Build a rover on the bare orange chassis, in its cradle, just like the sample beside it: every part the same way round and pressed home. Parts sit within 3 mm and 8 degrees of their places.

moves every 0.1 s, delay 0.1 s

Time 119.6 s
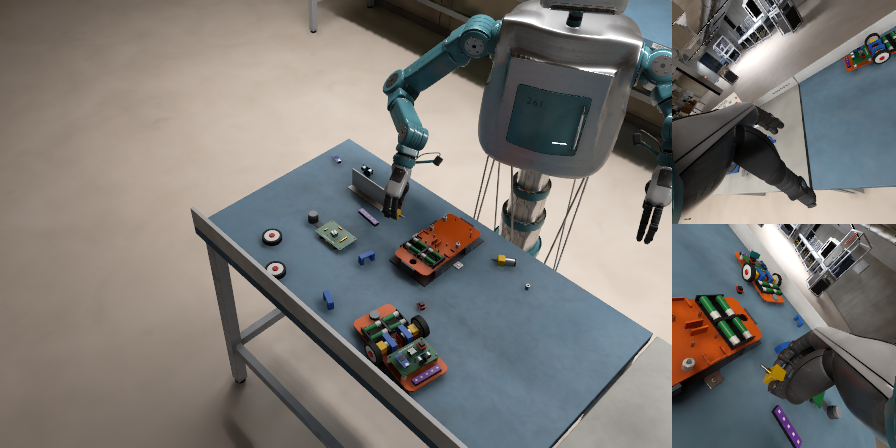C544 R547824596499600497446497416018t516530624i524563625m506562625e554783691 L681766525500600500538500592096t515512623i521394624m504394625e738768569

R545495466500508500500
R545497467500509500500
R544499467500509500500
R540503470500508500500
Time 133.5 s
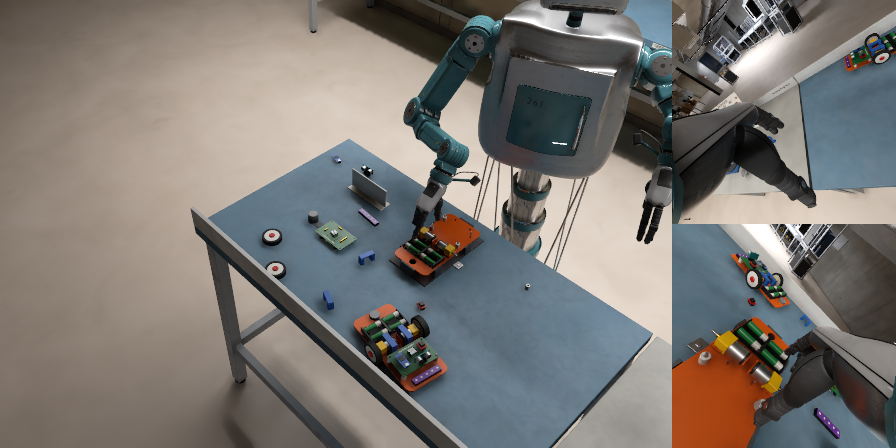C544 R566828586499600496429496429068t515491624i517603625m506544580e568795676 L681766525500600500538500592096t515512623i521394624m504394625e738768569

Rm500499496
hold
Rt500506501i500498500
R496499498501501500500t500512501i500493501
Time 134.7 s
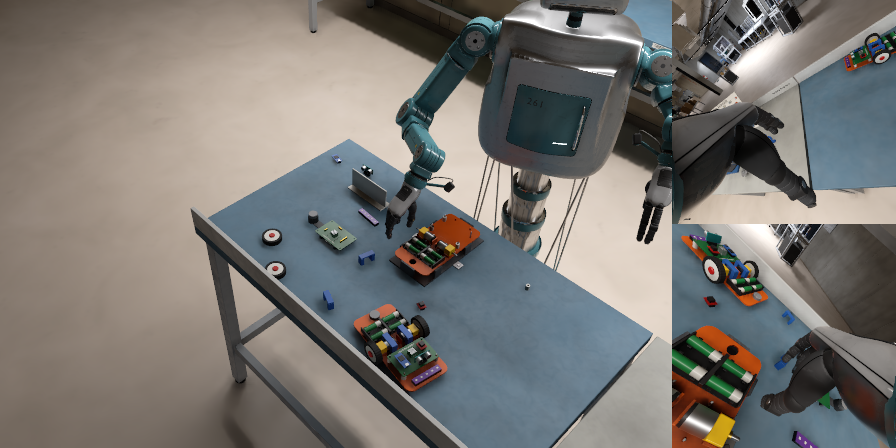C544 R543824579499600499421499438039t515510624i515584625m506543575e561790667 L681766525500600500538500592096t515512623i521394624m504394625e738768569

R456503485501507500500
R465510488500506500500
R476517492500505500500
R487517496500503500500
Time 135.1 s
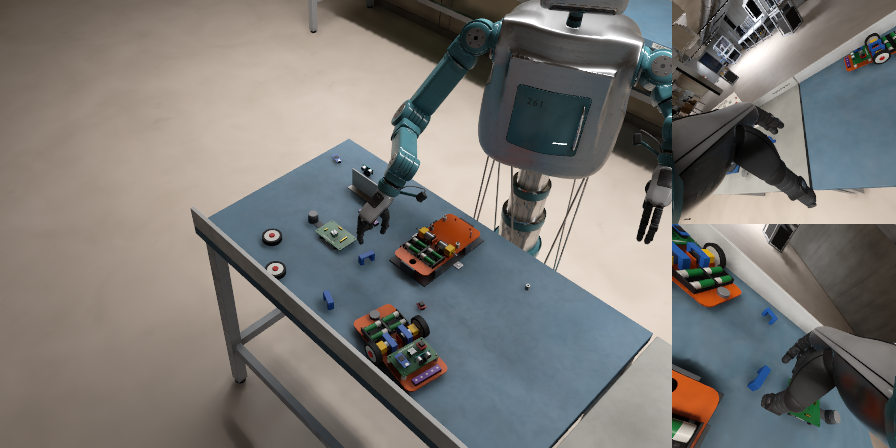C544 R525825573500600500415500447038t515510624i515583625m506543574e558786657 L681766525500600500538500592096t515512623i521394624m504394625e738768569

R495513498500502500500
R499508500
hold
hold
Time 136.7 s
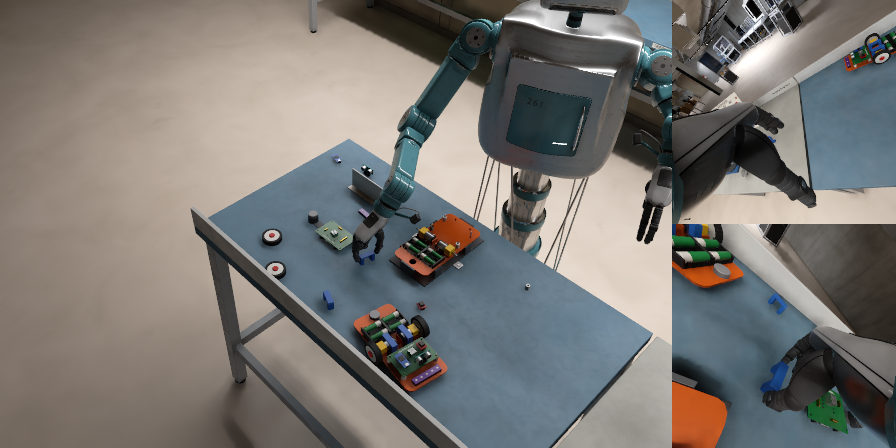C544 R523840570500600500413500450033t515514624i515579625m506543574e562788654 L681766525500600500538500592096t515512623i521394624m504394625e738768569

R500500500500501500500
Rt500504500i500495500
Ri500496500
Rt501511498i501489498m500500498
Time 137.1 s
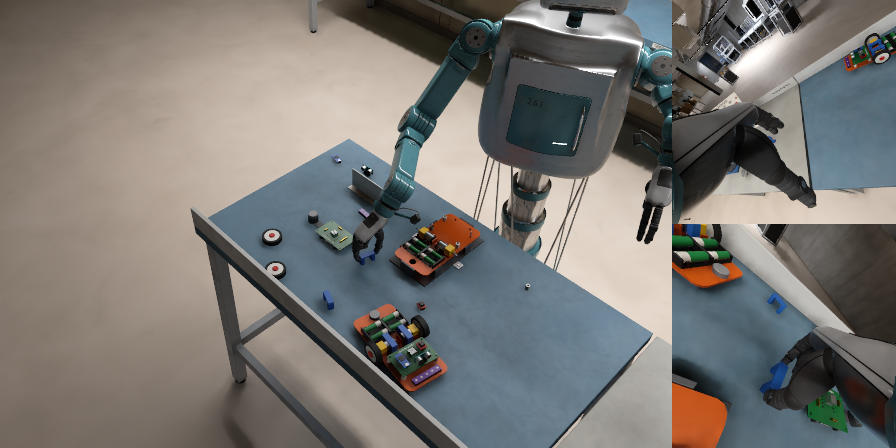C544 R523840570500600500413500451027t515517624i515575625m506543574e562788654 L681766525500600500538500592096t515512623i521394624m504394625e738768569

Rt501519496i502482496m500500497
Rt501521496i502480495m500500497
R500496500t501522496i502479495m500500497
R500488500500499500500m500500497
R507480502500498500500t502521495m500500497
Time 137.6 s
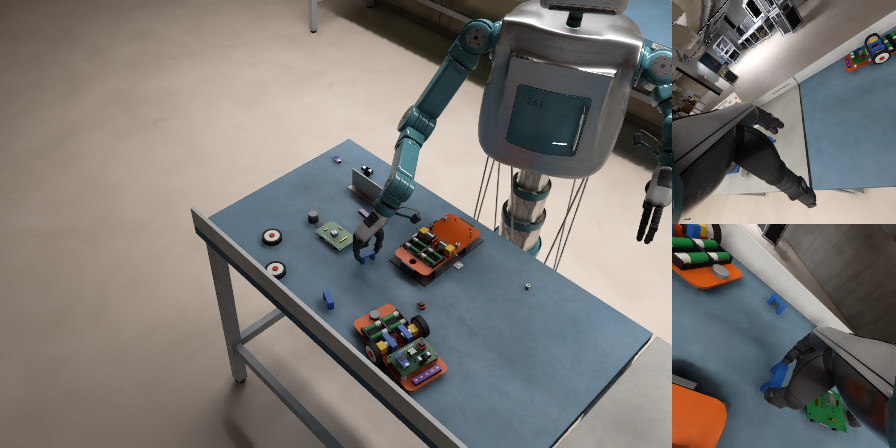C544 R523839570500600500413500451024t515519624i515573625m506543570e562788654 L681766525500600500538500592096t515512623i521394624m504394625e738768569

R520475506500496500500i503478495m500500497
R533474509500495500500e499503516
R544476512500494500500m500500497
R550480514501493500500
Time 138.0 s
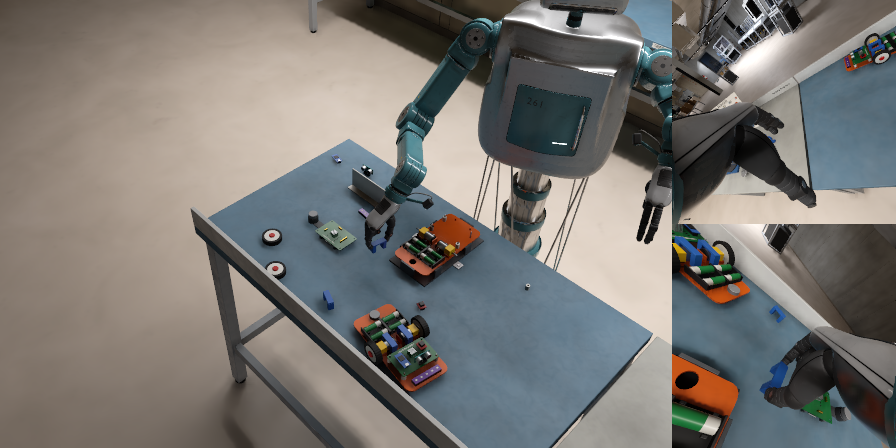C544 R533828573499600499416499446024t515519624i516573626m506543567e561789658 L681765525500600500538500592096t515512623i521394624m504394625e738768569

R553484514501493500500m500500497
R553488514501493499500
R553492514500493499500
R546498512500494500500m500501499
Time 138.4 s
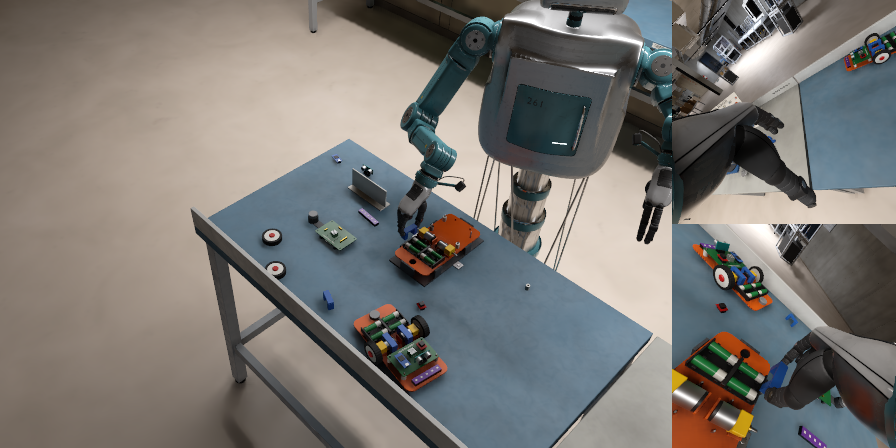C544 R555822579499600499422499437024t515519624i516573626m506543564e565792665 L681766525500600500538500592096t515512623i521394624m504394625e738768569

R536507510501495500500
R523513506
R510514503e502502505
R503511501500499499500
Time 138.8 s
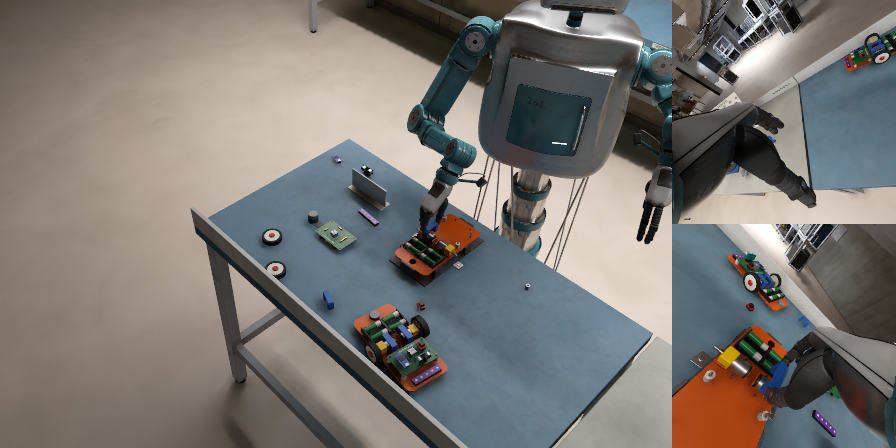C544 R569825582499600500426499433025t515519624i516573626m506544563e571796668 L681766525500600500538500592096t515512623i521394624m504394625e738768569

hold
hold
hold
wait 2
R499500499
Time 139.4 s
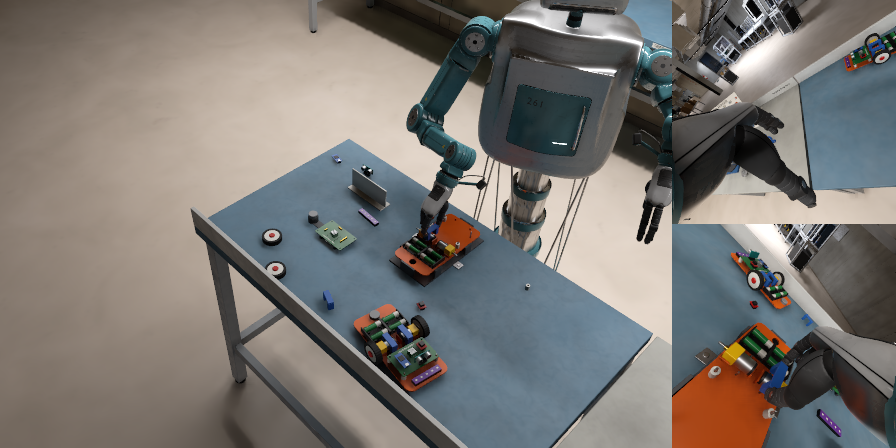C544 R569827582500600499426499432025t515519624i516573626m506544563e570796669 L681765525500600500538500592096t515512623i521394624m504394625e738768569

hold
hold
hold
R500501500500501500500
R499502501
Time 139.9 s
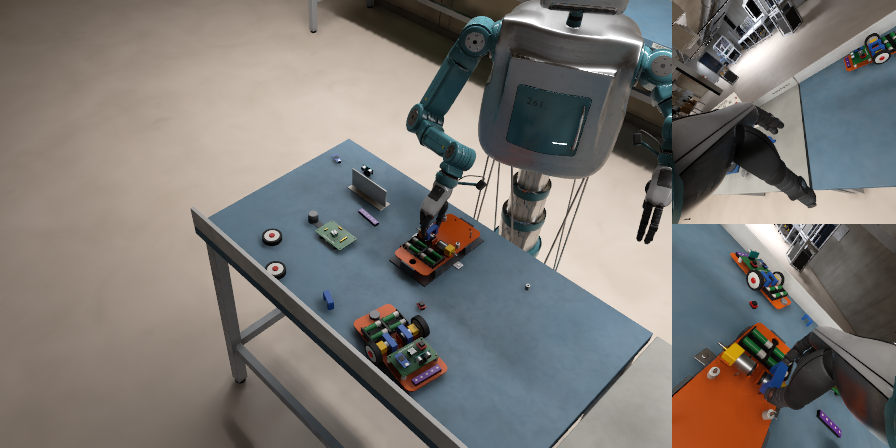C544 R569827582500600499426499432025t515519624i516573626m506544563e570796669 L681766525500600500538500592096t515512623i521394624m504394625e738768569

R499504501
R500505500
R500505500
R500505500
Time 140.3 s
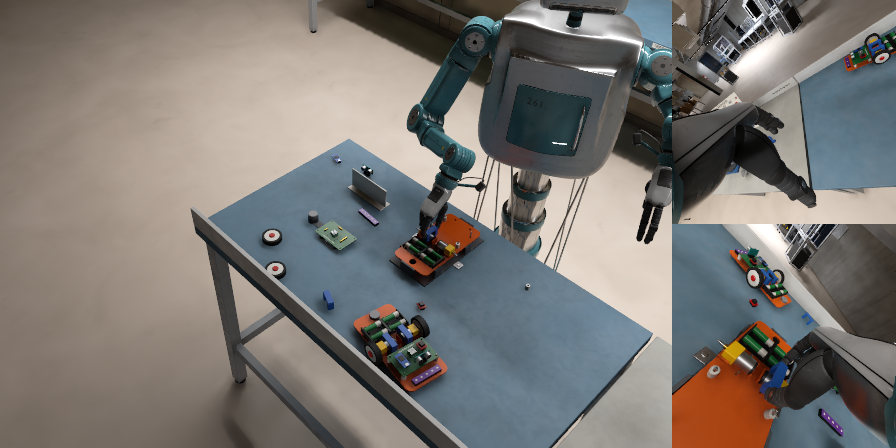C544 R569828582500600500426500433025t515519624i516573626m506544563e570796669 L681766525500600500538500592096t515512623i521394624m504394625e738768569

hold
hold
hold
R500505500t503532490i504468489m500501500
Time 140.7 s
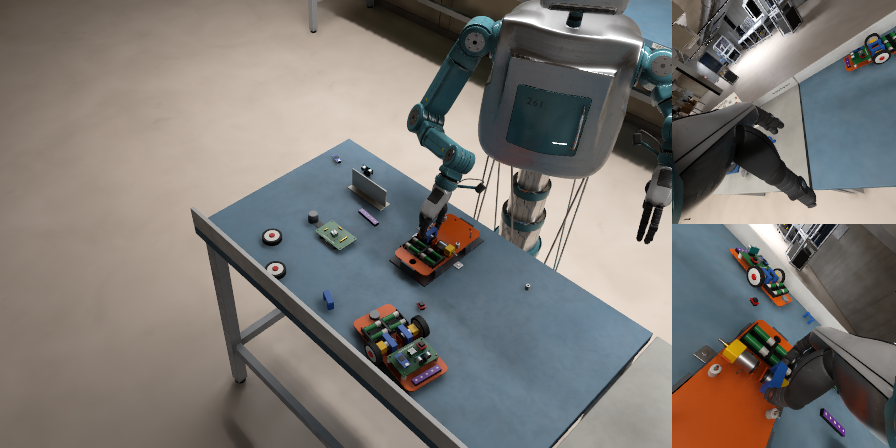C544 R569829582500600500426500433025t515519624i516573626m506544563e571796670 L681766525500600500538500592096t515512623i521394624m504394625e738768569

R500509500t505542484i506459482
R500511500
R500510500t505543483i506458481
R500510501
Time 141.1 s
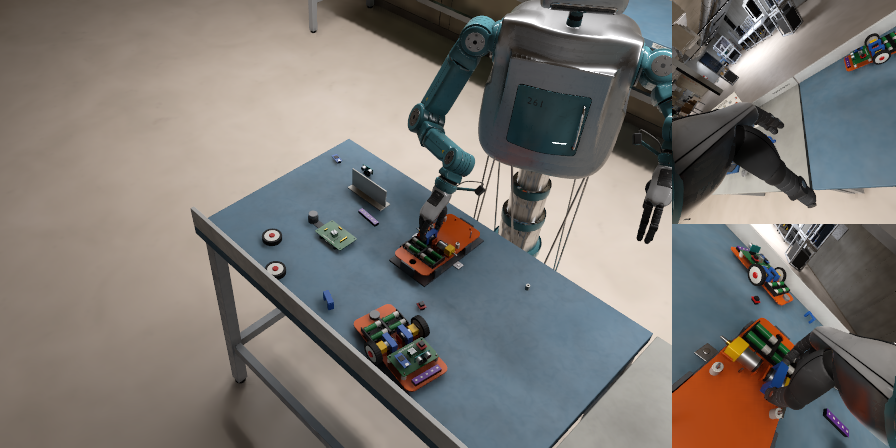C544 R569832582500600499426499433024t515520624i515572625m506545563e571796670 L682765526500600500538500592096t515512623i521394624m504394625e738768569

hold
hold
hold
R499505501
R499501501t504534489i506467489
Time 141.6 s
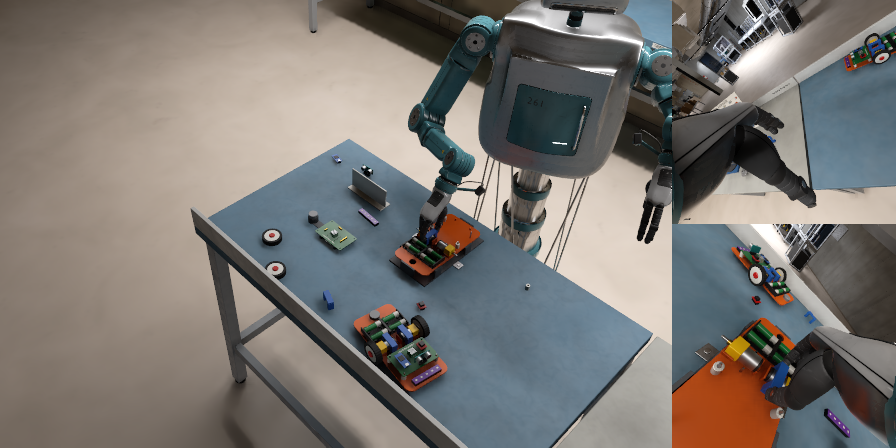C544 R569832582500600499426499433024t515520624i514573625m506545563e571796670 L682766526500600500538500592096t515512623i521394624m504394625e738768569

R499501501t501512498i502488498
R500501500t499500500i498500500
Rt498499500i496501500
Rt499498500i498501500
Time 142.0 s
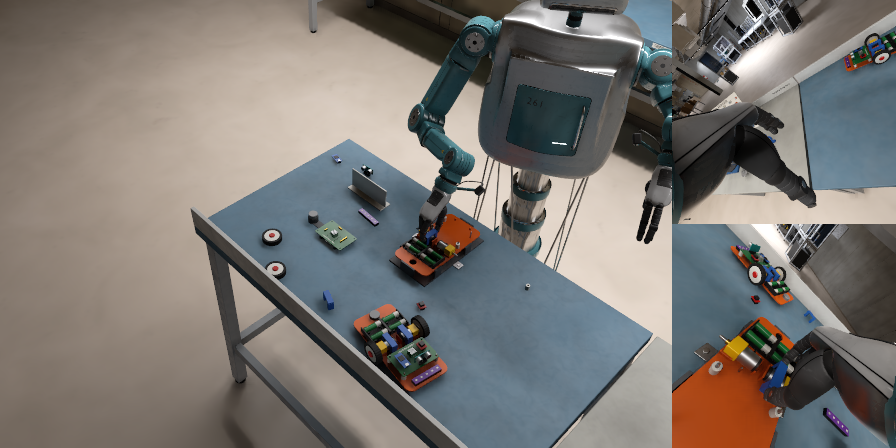C544 R569832582500600499426499433027t515518624i515574626m506545563e571796670 L681765525500600500538500592096t515512623i521394624m504394625e738768569

Rt500498500i500501500
Rt500494499i500505499m500499502
Ri500507499m500499505
Rt500497500i500508500m500498507
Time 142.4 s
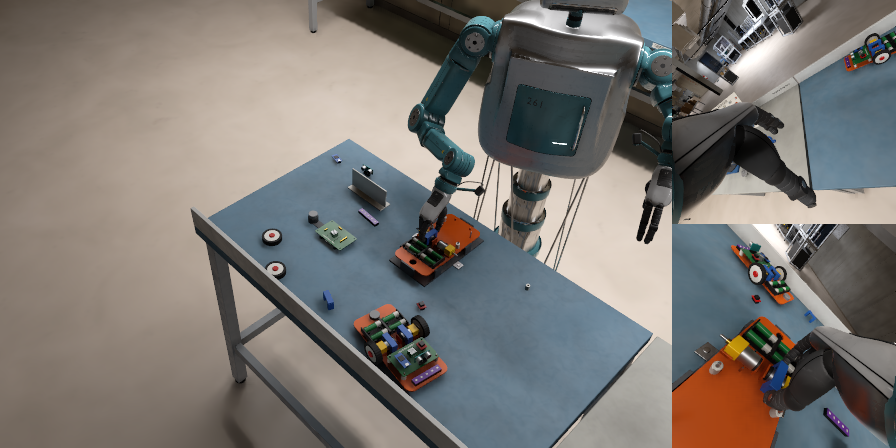C544 R569832582500600500426500433032t515514624i515577625m506544564e571796670 L681765525500600500538500592096t515512623i521394624m504394625e738768569

Ri500508500m500499507
R499499499i501508500m500500506
R499495499i501508500
R499489499t501501500i501508500
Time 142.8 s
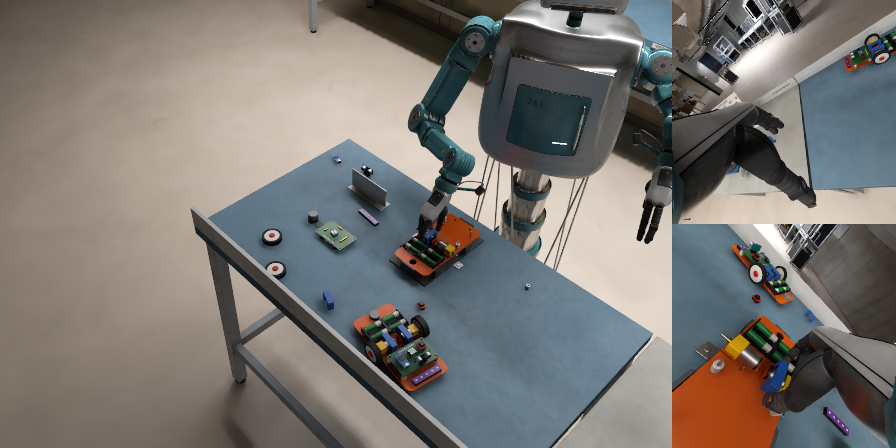C544 R569832583500600500426500433034t515512624i515580625m506543572e571796670 L681765526500600500538500592096t515512623i521394624m504394625e738768569

R499484499i500503500m500500501
R500482500t500501500i499496500m500500501
R500485500i499494500
R500489500
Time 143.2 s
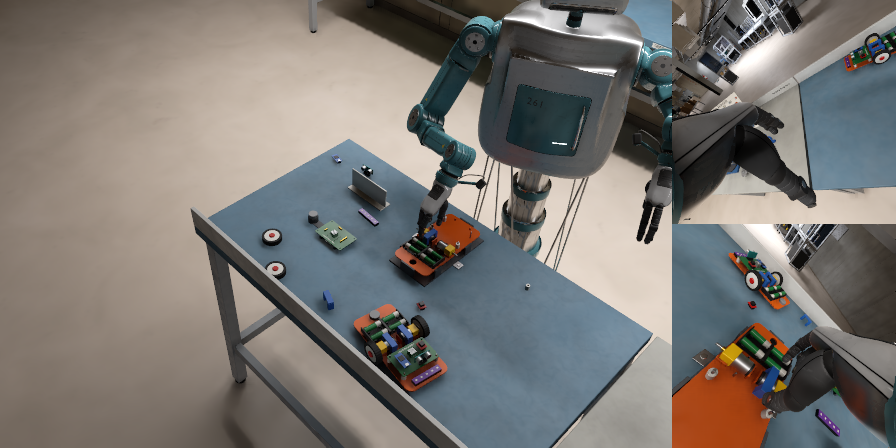C544 R569825582500600499426499433036t515513624i515584625m506543574e570796669 L681765525500600500538500592096t515512623i521394624m504394625e738768569

hold
R500498500
hold
hold
B500499501
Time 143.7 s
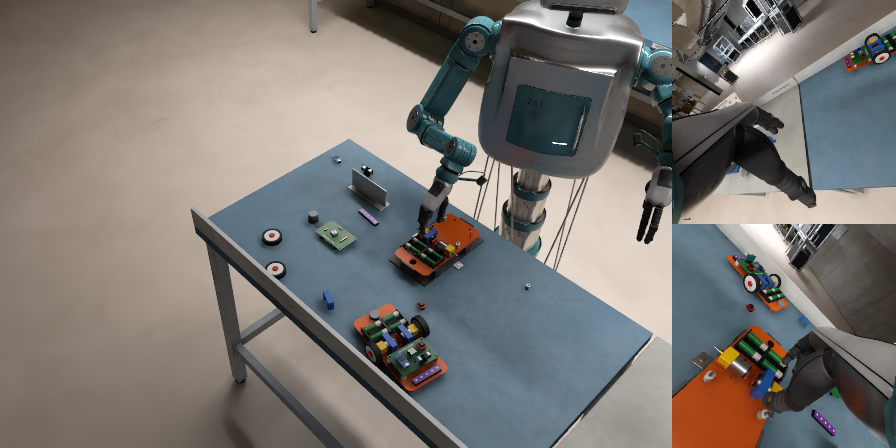C544 R569823582500600500426499433034t515513624i515581625m506544574e570796668 L681765525500600500538500592096t515512623i521394624m504394625e738768569

B499494508
B497485522
B496474538
B495464551
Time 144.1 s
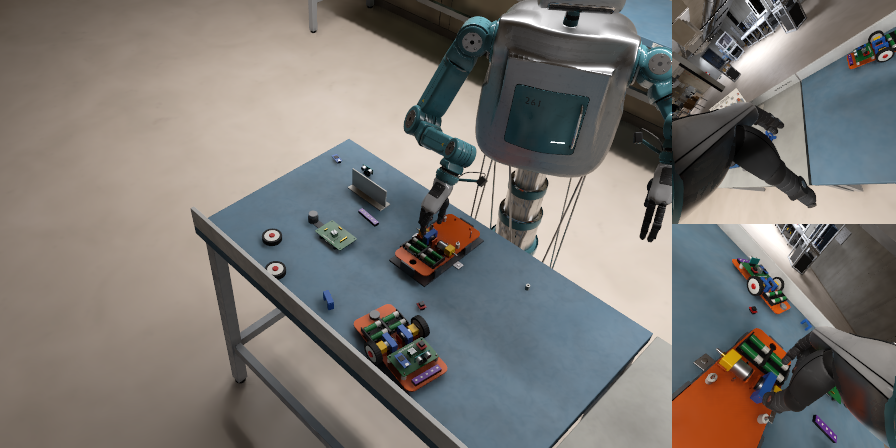C544 R569823580500600500429499430034t515513624i515581625m506544574e567796667 L684766529500600500534500594096t515512623i521394624m504394625e738768573

B494457560
B493453566
B493452568
B494454566
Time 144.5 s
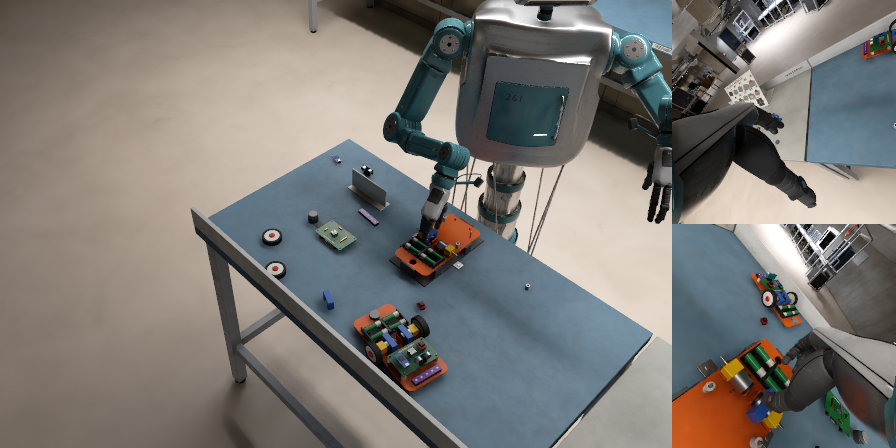C544 R568823574500600500444499417034t515513624i515581625m506544574e552796658 L691765545500600500516500599096t515512623i521394624m504394625e737768597

B495458559
B495465549
B496474537
B497485522
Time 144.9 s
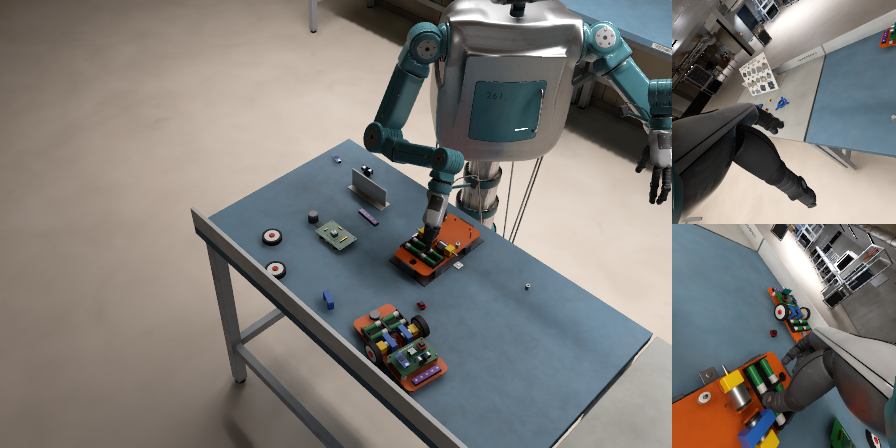C544 R568823567500600500459500409034t515513624i515581625m506544574e537796647 L694765560500600500498500600096t515512623i521394624m504394625e730768621

R502500500 B499495508
hold
hold
hold
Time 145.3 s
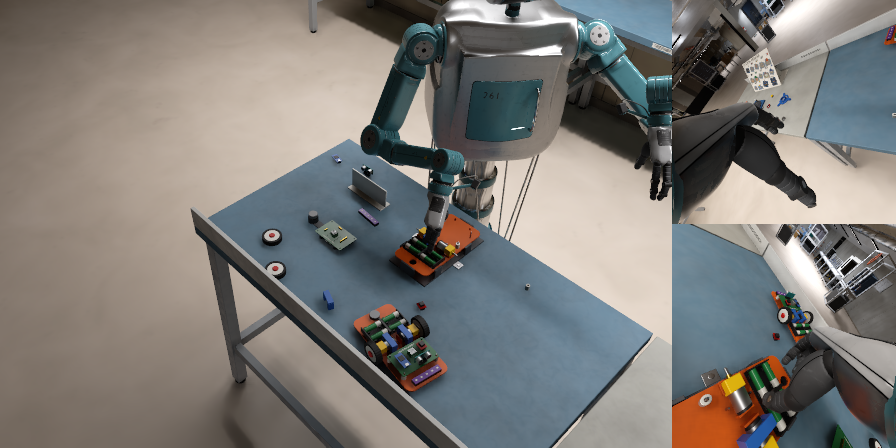C544 R569823566500600500461500408034t515513624i515581625m506544574e534796644 L695766562500600500496500600096t515512623i521394624m504394625e728768626

hold
hold
hold
R506501498500497500500t500503500i500496500
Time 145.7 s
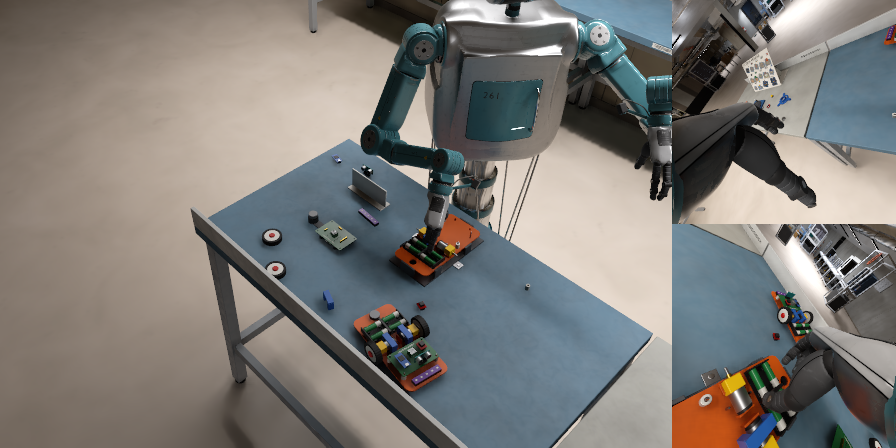C544 R569823566500600499461500408034t515513624i515581625m506544574e534796644 L695766562500600500496500600096t515512623i521394624m504394625e728768626

R513502495500493500500t500508500i500490500
R522503491500489500500t500511500i500488500
R530503488499485500500t500511500i500490500
R533504487499483500500t501504500i501496500
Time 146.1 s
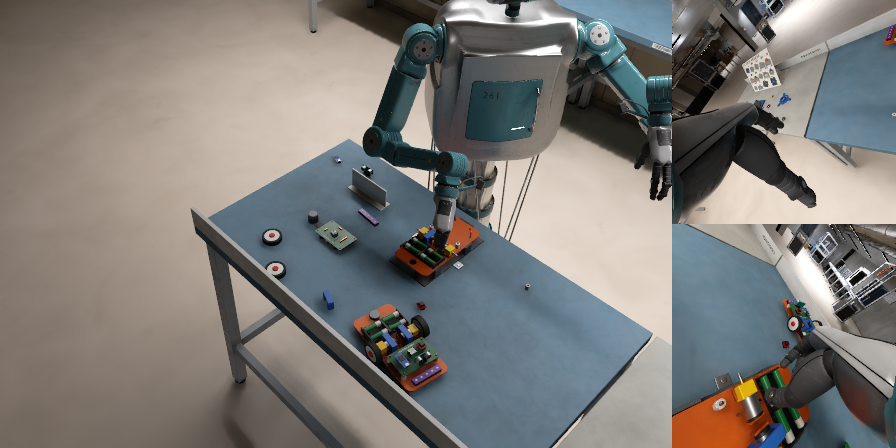C544 R576824564500600499472499404021t515521624i515571625m506543574e536796642 L695765562500600500496500600096t515512623i521394624m504394625e728768626

R534504486499482500500t502517496i503483496m500500498
R535504486499482500500t500502500i500498500m500500501
R535504487499482500500t501509498i501491498m500500499
R535504487499482499500t501518494i502483494m500500497
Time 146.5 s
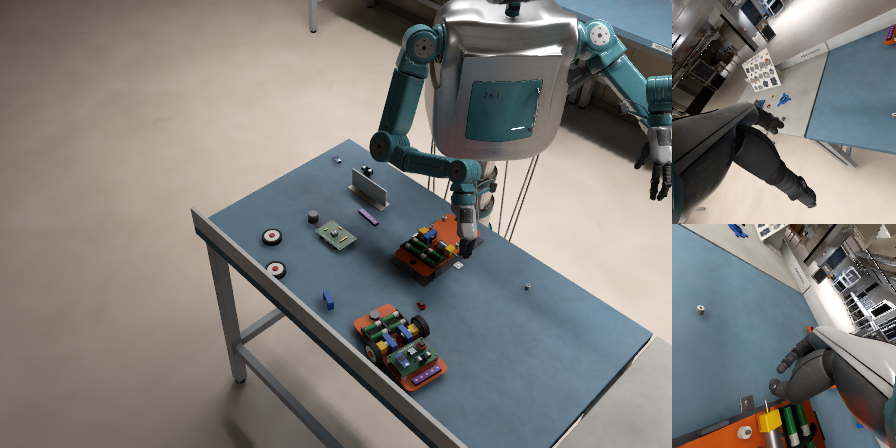C544 R591826558499600498499498400006t516532623i516561624m506543574e541795635 L695765562500600500496500600096t515512623i521394624m504394625e728768626

R534504486499482499500t499496501i499505501m500500501
R534504486500482499500m500500502
R534504486500482499500i498514504m500500502
R534504486499482499500
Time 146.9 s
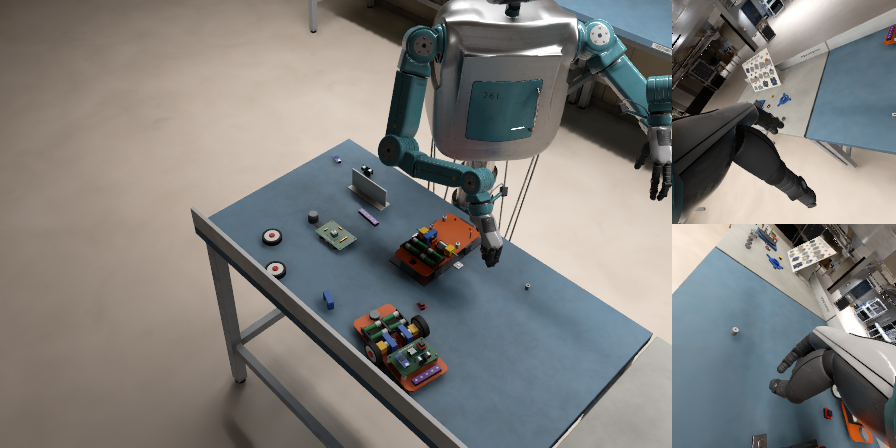C544 R606828552501600498526498403008t515531624i516564625m506543574e547792628 L695765562500600500496500600096t515512623i521394624m504394625e728768626

R534504487499482499500
R534505487499482499500
R534505487499482499500
R531507488499483500500
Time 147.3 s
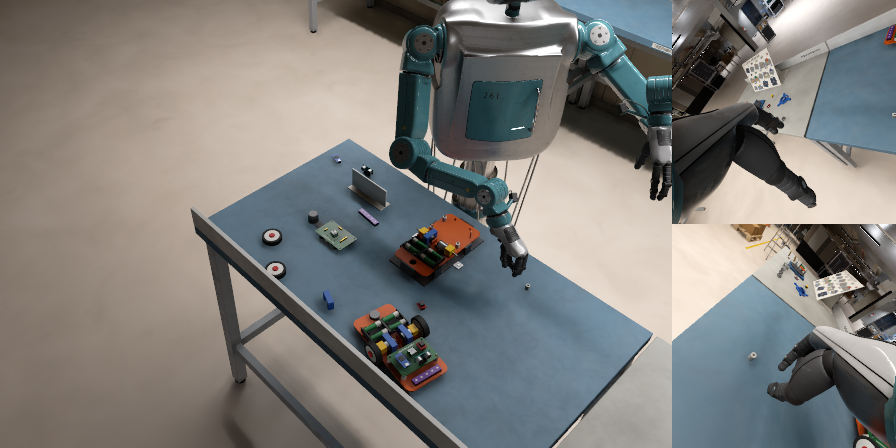C544 R620830546502600497551497414013t515527624i515566625m506544574e554788619 L695765562500600500496500600096t515512623i521394624m504394625e728768626

R527507489499485499500
R518508492499489499500
R510507495500494499500
R504505498500497500500
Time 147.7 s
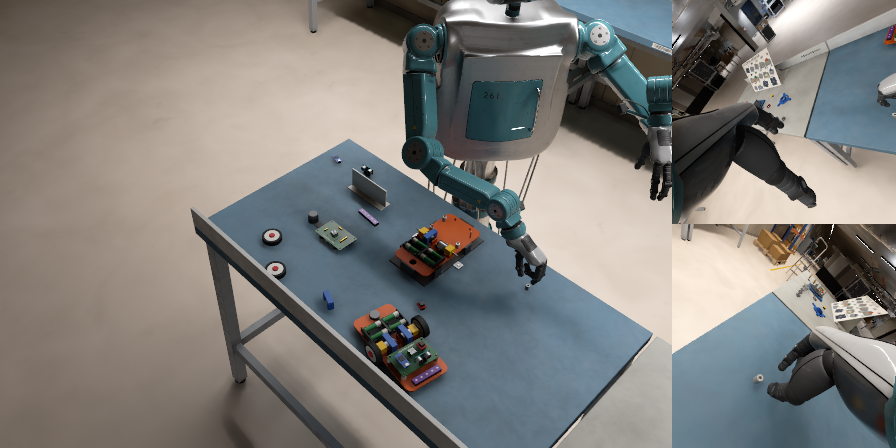C544 R630833542503600497566496425013t515527624i515567625m506544574e562783613 L695766562500600500496500600096t515512623i521394624m504394625e728768626

hold
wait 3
R500500500
R501500501
hold
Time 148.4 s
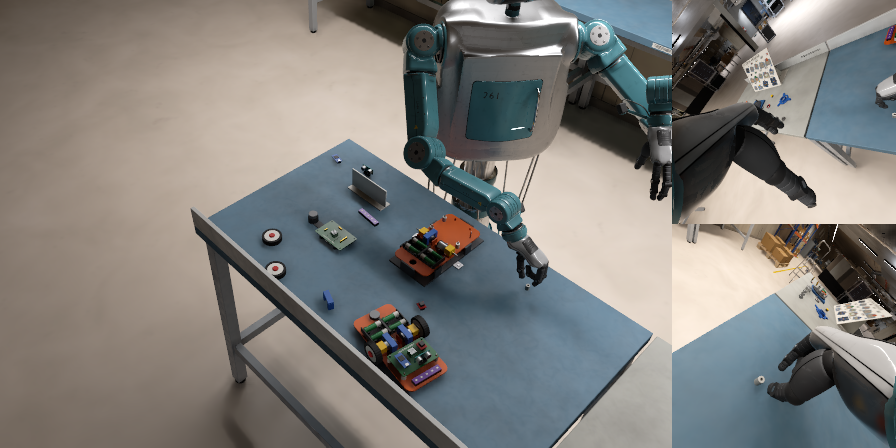C544 R631834541503600497568496426013t515527624i515567625m506544574e563783612 L695766562500600500496500600096t515512623i521394624m504394625e728768626

hold
hold
R502507502
R504514504
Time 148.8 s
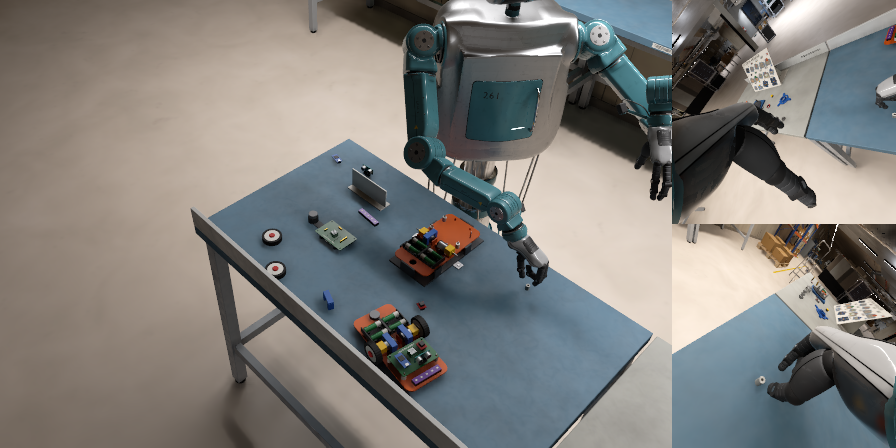C544 R631834542503600497568496426013t515527624i515567625m506544574e563783612 L695766562500600500496500600096t515512623i521394624m504394625e728768626

R504518505
R503518504t500501500i500499500
R501514502t500505499i500495499
R500509501t500502500i500498500
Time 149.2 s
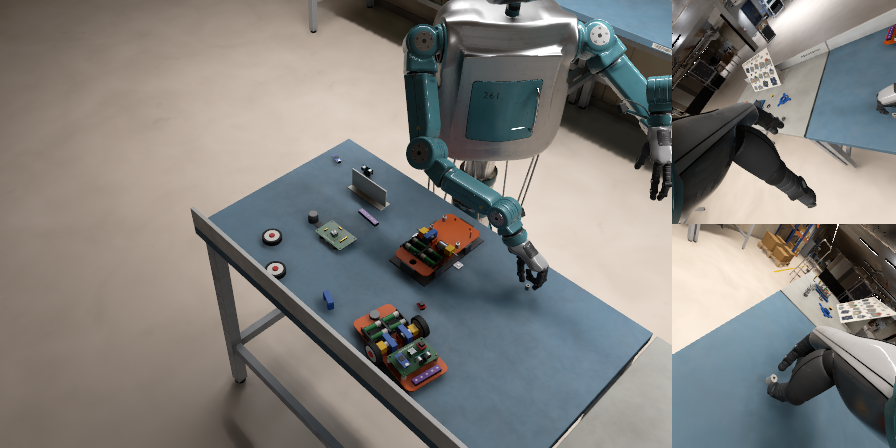C544 R633841543503600497568496426013t515527624i515566625m506544574e565784614 L695766562500600500496500600096t515512623i521394624m504394625e728768626

R500504500t500504499i500497499
Rt500499500i500501500
hold
Rt500500501i500499501
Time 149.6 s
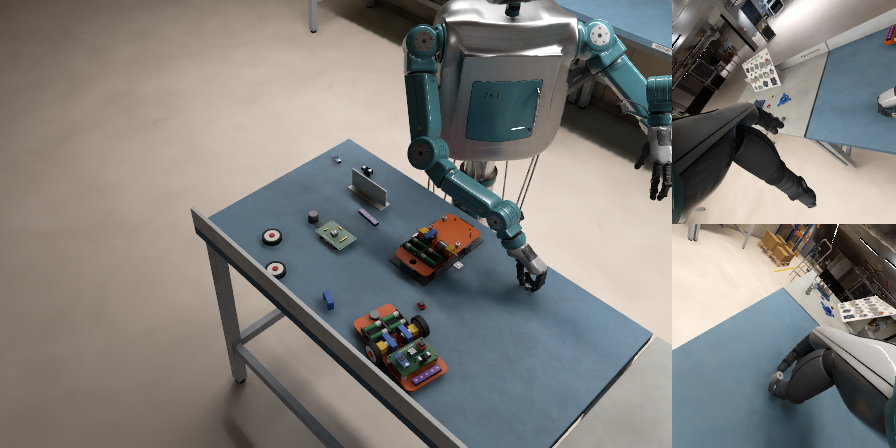C544 R633843543503600497568496426008t515530624i516563625m506543574e566784614 L695765562500600500496500600096t515512623i521394624m504394625e728768626

Rt500503501i500497501
Rt500504500i500496500
Rt500505500i500494500
Rt500505500i500494500
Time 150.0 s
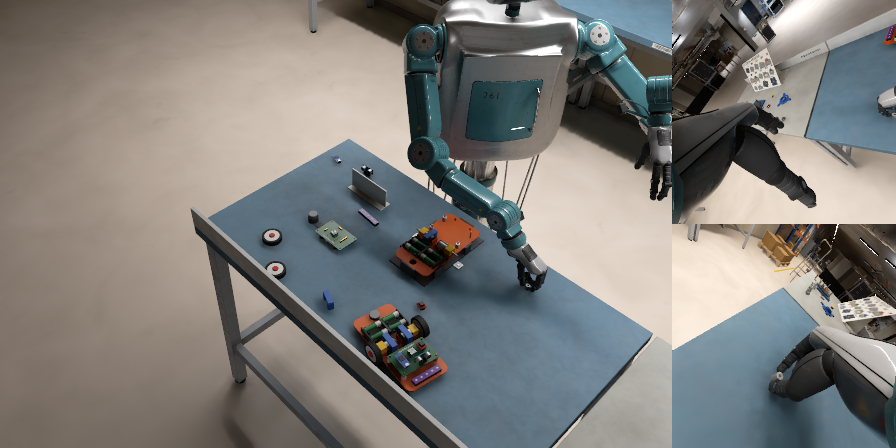C544 R633843543503600497568496426005t515532624i516561626m506543574e566784614 L695766562500600500496500600096t515512623i521394624m504394625e728768626

Rt500504500i500494500
Rt500501499i500497499
Rt501505498i501494497m500500499
R500500500t501508497i501492497m500500497
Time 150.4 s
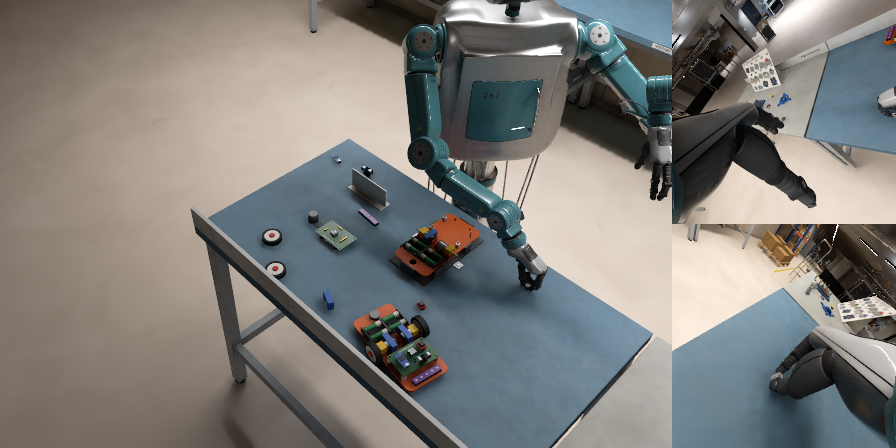C544 R633843543503600497568496426002t515534625i516557626m506543574e566784614 L695766562500600500496500600096t515512623i521394624m504394625e728768626

R500493501500501499500
R499485502500503499500i501493498m500500497
R492479510500508500500m500500497e484507507
R484477520500514501500m500500497e477513516
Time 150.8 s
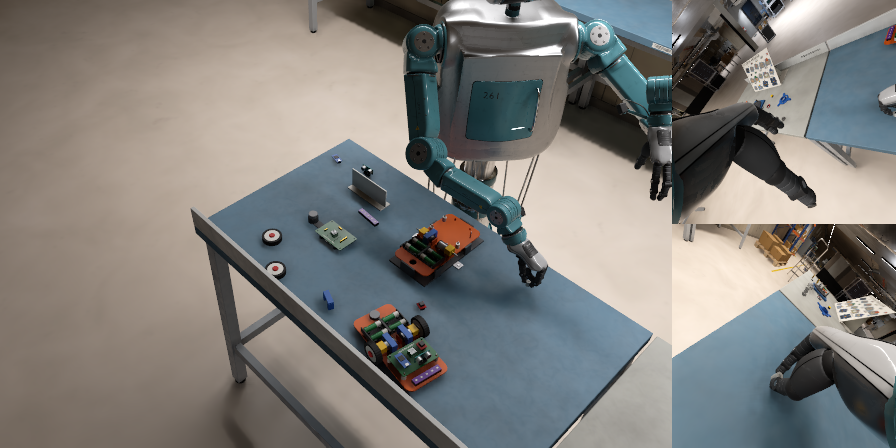C544 R632838544504600497565495424000t515535624i516557626m506544571e565785615 L695766562500600500496500600096t515512623i521394624m504394625e728768626

R477479528500518500500m500500497
R473483531500520500500
R472487533501520500500m500500497
R472490534501520500500
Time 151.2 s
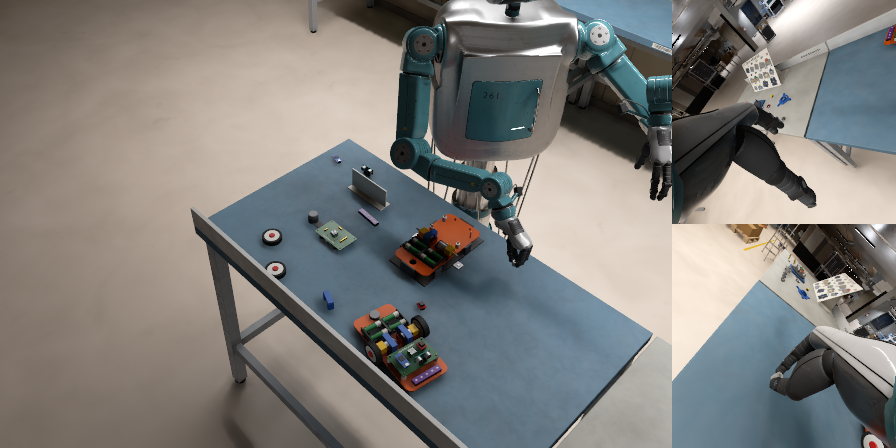C544 R622830556503600496543495410000t515535624i516557626m506544567e555792624 L695765562500600500496500600096t515512623i521394624m504394625e728768626

R471491535500520501500
R471492535500519501500m500500497
R472492535501519501500
R472494534501519501500
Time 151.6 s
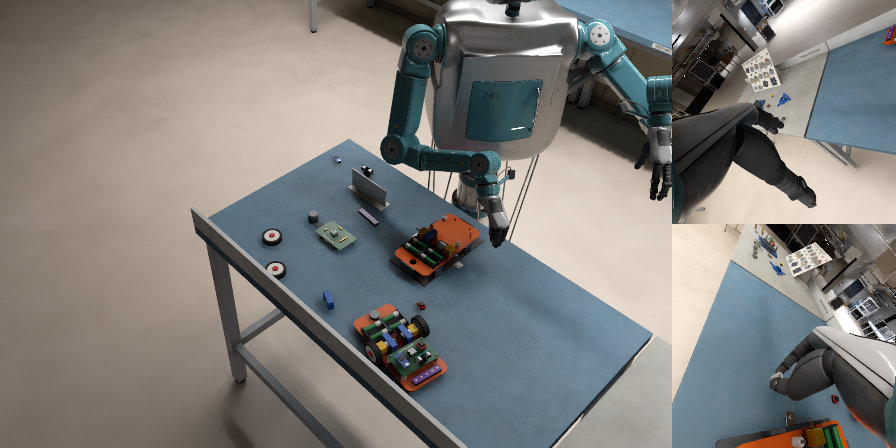C544 R610826571502600495515495401000t515535624i516557626m506544564e549798638 L695766562500600500496500600096t515512623i521394624m504394625e728768626

R474497532501518501500m500501499
R477500527501516501500
R485504518500511501500
R492508509500506501500
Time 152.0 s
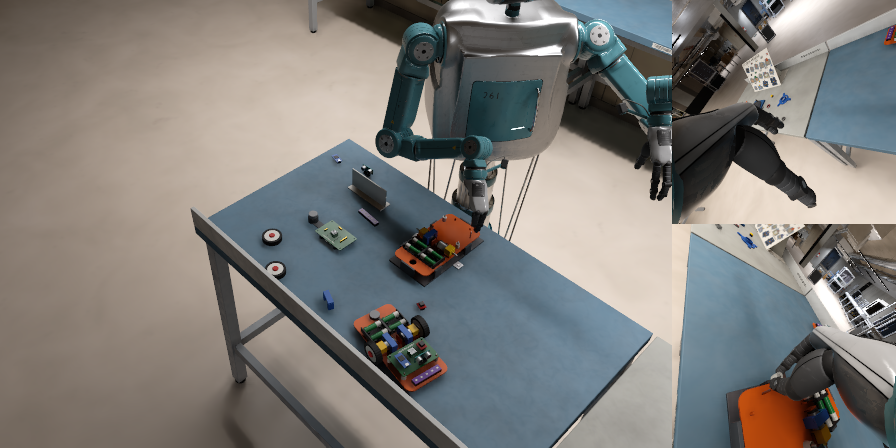C544 R600825583500600495491495401001t515535624i516557626m507545563e546800651 L695765562500600500496500600096t515512623i521394624m504394625e728768626

R497507504
hold
hold
hold
R501501499501500500500
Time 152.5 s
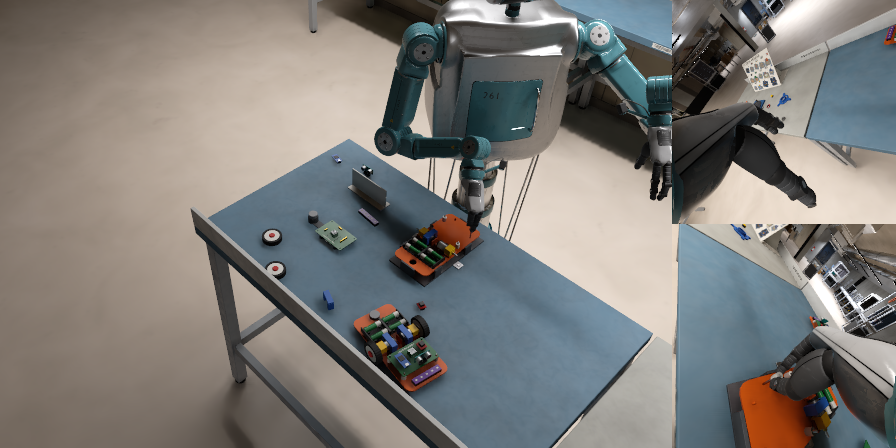C544 R598827585499600495488495401001t515535624i516557626m507545563e545801654 L695766562500600500496500600096t515512623i521394624m504394625e728768626

R501502499e499499497
R500503500e497499498
R500504500
R500506500
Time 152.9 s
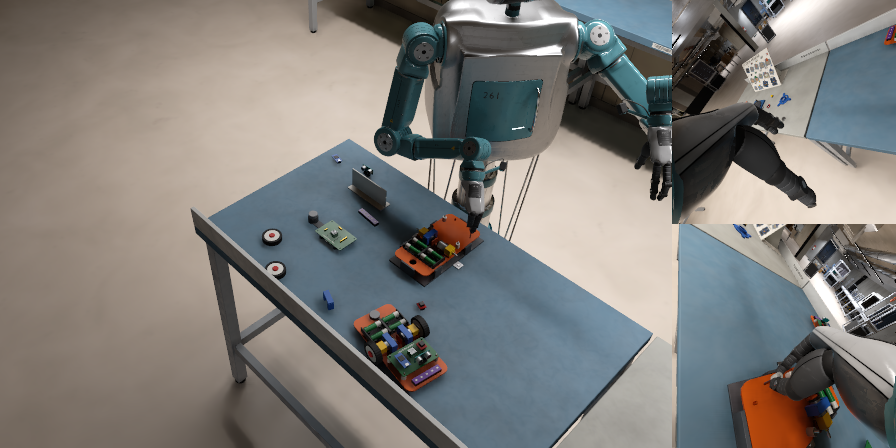C544 R598828585499600496487496401001t515535624i516557626m507545563e545801653 L695766562500600500496500600096t515512623i521394624m504394625e728768626

R500506500
R500504500
hold
hold
